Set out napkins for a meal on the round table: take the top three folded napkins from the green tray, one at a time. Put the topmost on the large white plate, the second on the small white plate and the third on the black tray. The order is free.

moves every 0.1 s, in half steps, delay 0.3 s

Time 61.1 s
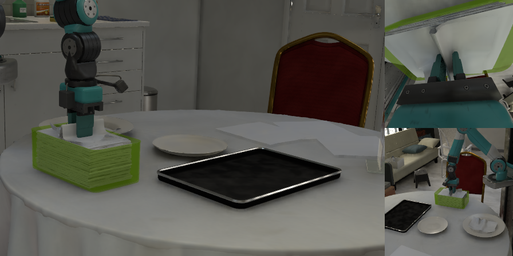C513 R442588601500600500571500429018e421464613

R500476500
R500484500
R500494500500500500482
hold
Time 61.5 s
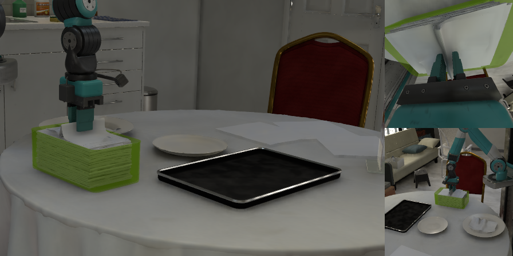C513 R442583601500600500571500429018e417460615

hold
hold
hold
hold
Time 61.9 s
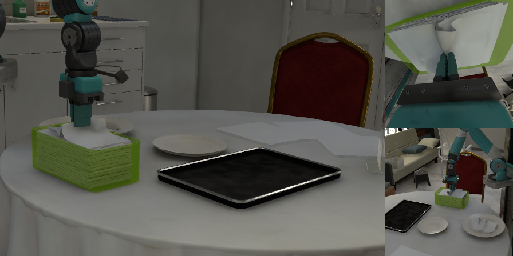C513 R442583601500600500571500429003e417460616

R500492500
R500484500
R500474500
R500468500
R500464500
R500466500
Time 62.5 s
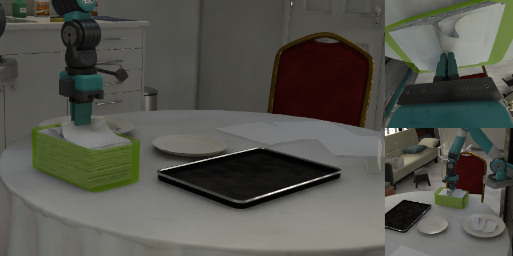C513 R442580601500600500571500429003e415458617

R498468500
R500472500
R500482500
hold
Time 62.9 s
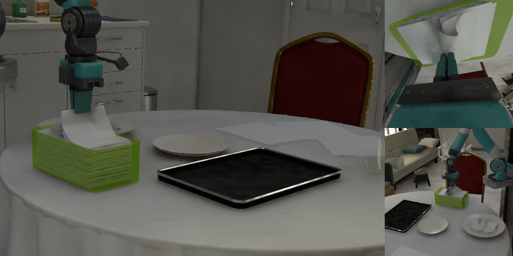C513 R442573601500600500571500429003e409454620

hold
hold
R502484502
R504464504
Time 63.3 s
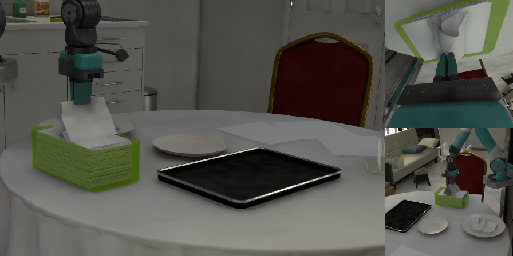C513 R442570601500600500571500429003e408453621

R512446513
R523442526
R544448547
R564462565
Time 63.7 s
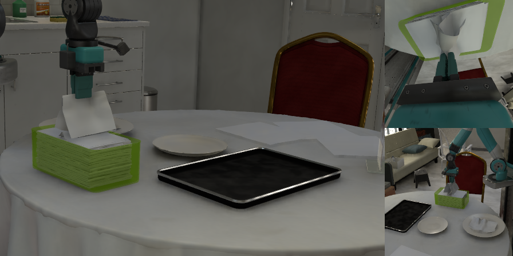C513 R443564602500600500571500429003e404450625

R573482574
R575496578500498500500
R580504580
R580506581
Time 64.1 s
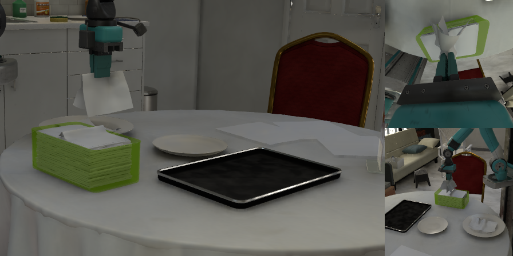C513 R455555614500600500571500429003e404449632

R578512580
R578518580
R575524576
R575528576
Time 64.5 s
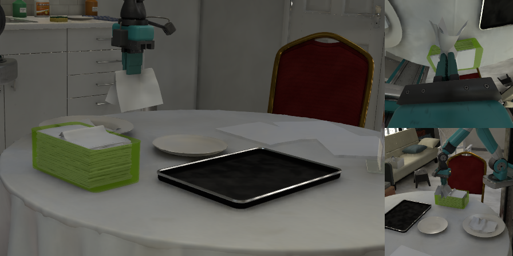C513 R471557631500600500571500430003e415453639

R575530576
R573532574
R568544571
R564556565
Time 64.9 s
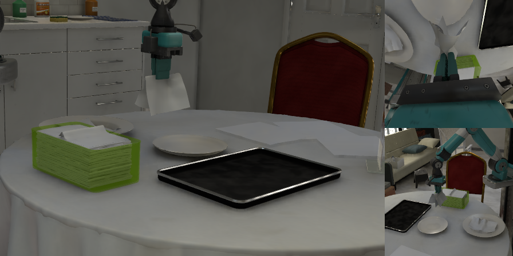C513 R487562648500600500571500430003e427462646

R545564545
R529564527
R515556510
R504540504
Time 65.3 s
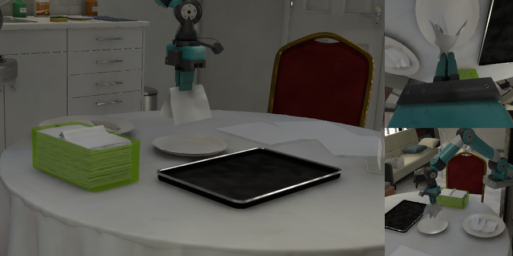C513 R500573661499600500571500430003e439475653

R500522500
hold
hold
hold
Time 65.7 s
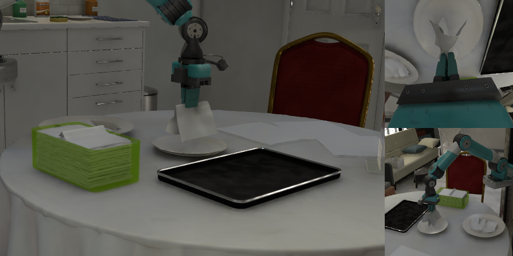C513 R502582662500600500571500430003e443481654

R500520500
R500546500
R502568500
R502576500
R500578498
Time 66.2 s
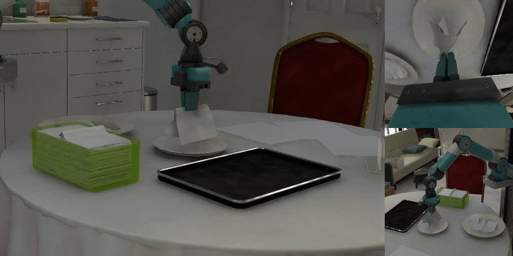C513 R502587662500600500571500430003e445483654

R500570498
R500558500
R500546500
R500526500
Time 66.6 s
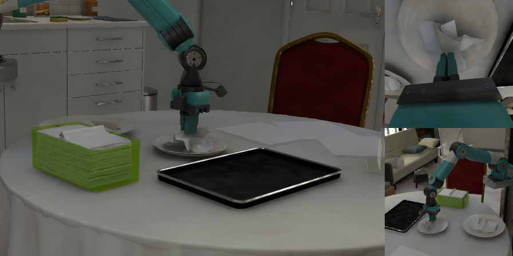C513 R502602662500600500571500430003e450494655

R500512500
R500506500
hold
hold
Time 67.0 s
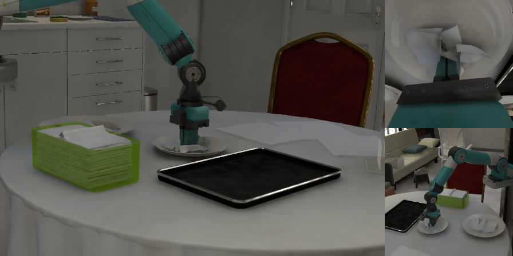C513 R502609662500600500571500430003e452499655

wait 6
R498490502
R496478504
R493462507
R489456511
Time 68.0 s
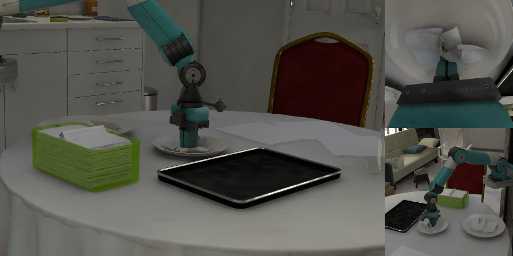C513 R502609662500600500571500430003e452498655

R484454516
R480458518
R476460521
R475464525
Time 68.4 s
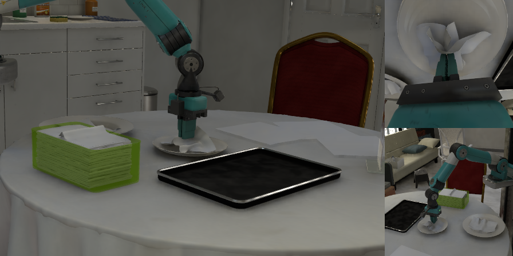C513 R500600664500600500571500430003e449491656

R478472523
R484480516
R491490507
R496496504
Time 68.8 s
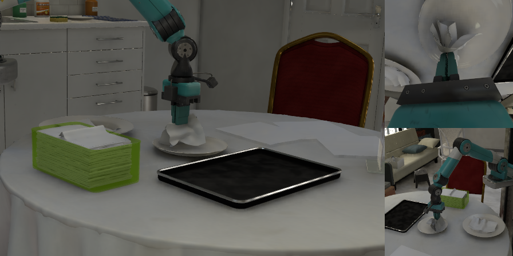C513 R495593669500600500571500430003e444484659

hold
hold
hold
hold
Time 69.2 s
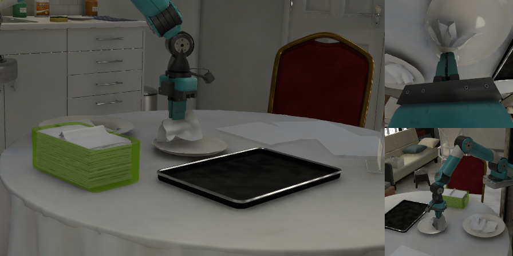C513 R494591670500600500571500430003e443482660

hold
R513496488
R526494477
R536494466
R540494461
R545496457
R545500457
